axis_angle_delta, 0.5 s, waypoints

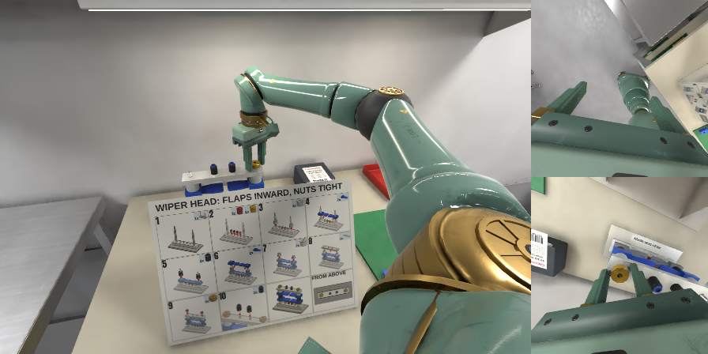R 503 -475 209, 0 0 -100, 5 100 0, 38. L 425 304 402, 0 0 -100, 0 -100 0, 110. Base. Head -49 35. Camera 106 -66 567, 54 -61 -58, -75 -66 0

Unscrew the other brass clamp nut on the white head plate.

right position: 0.0 0.0 0.0; rotation: 0.00 0.00 -1.00 10.3
left position: 0.0 0.0 0.0
base: 0.0 0.0 0.0
head: 0.1 0.1
